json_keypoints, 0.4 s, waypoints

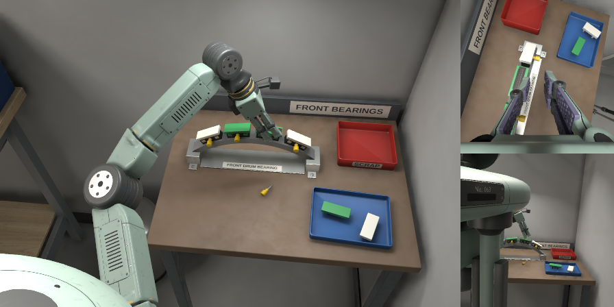R 836 89 1026, 22 -38 -90, -79 -61 6, 26. Camera 156 -233 1837, 53 35 -77, 51 -86 -4
{"arm": {"points": [809.4, 134.7, 1133.5, 854.5, 102.7, 1024.5, 818.1, 74.5, 1027.5]}}

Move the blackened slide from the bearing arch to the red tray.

{"arm": {"points": [843.3, 161.9, 1134.1, 893.4, 110.1, 1035.4, 852.0, 89.7, 1035.8]}}
